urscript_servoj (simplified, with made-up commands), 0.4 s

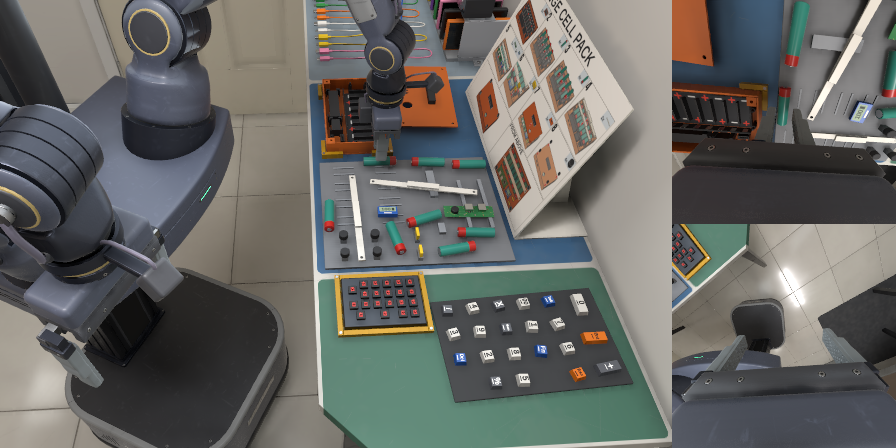R joints -20 -4 -16 116 -22 70 12, 328 -262 277, 0 0 -100, 0 -100 0, 110. L joints 8 34 -14 113 -23 29 28, 399 322 49, 0 0 -100, 45 -89 0, 24. Torso joints 541. Base. Camera 629 -432 777, -25 58 -77, 92 40 1
right: servoj([-0.3530, -0.0649, -0.2855, 2.0310, -0.3926, 1.2248, 0.2121])
right: rq_move(0)
left: servoj([0.1428, 0.5948, -0.2461, 1.9725, -0.4093, 0.5051, 0.4824])
left: rq_move(200)
set_torso([0.541])
set_base([0.000, 0.000, 0.0000])

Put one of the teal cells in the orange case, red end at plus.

right: servoj([-0.3523, -0.0654, -0.2862, 2.0300, -0.3927, 1.2256, 0.2111])
left: servoj([0.1527, 0.6270, -0.2503, 1.9682, -0.4122, 0.4743, 0.4826])
set_base([0.000, 0.000, -0.0001])
